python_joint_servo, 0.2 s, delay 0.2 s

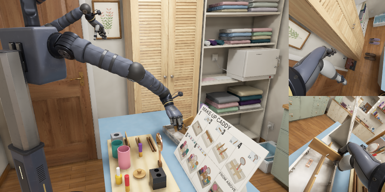R joints 41 62 -73 59 47 -84 142, 386 -663 88, -1 -16 -99, -65 -75 13, 0, tips 14 40 123, 23 52 125, 7 53 125, -10 44 56, -22 41 51. L joints 103 20 -71 87 67 -98 61, 590 42 577, 0 0 -100, -100 0 0, 96, tips 15 12 123, 21 -106 124, 4 -106 125, -13 -107 122, -28 -104 102. Torso joints 916. Base. Camera -603 -1008 632, 82 47 -32, 49 -87 -3
right.servo_j([0.723, 1.077, -1.274, 1.038, 0.812, -1.467, 2.477])
right.gripper.move(0.000)
right.move_thumb(0.014, 0.040, 0.123)
right.move_index(0.023, 0.052, 0.125)
right.move_middle(0.007, 0.053, 0.125)
right.move_ring(-0.010, 0.044, 0.056)
right.move_little(-0.022, 0.041, 0.051)
left.servo_j([1.798, 0.342, -1.238, 1.510, 1.163, -1.717, 1.072])
left.gripper.move(0.096)
left.move_thumb(0.015, 0.012, 0.123)
left.move_index(0.021, -0.106, 0.124)
left.move_middle(0.004, -0.106, 0.125)
left.move_ring(-0.013, -0.107, 0.122)
left.move_little(-0.028, -0.104, 0.102)
torso.move(0.916)
base.move(0.000, 0.000, 0.000)

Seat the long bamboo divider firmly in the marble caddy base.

right.servo_j([0.726, 1.084, -1.272, 1.050, 0.813, -1.474, 2.477])
right.move_thumb(0.022, 0.084, 0.094)
right.move_index(0.017, 0.028, 0.111)
right.move_middle(0.004, 0.030, 0.110)
right.move_ring(-0.010, 0.044, 0.055)
left.servo_j([1.797, 0.343, -1.238, 1.513, 1.163, -1.717, 1.073])
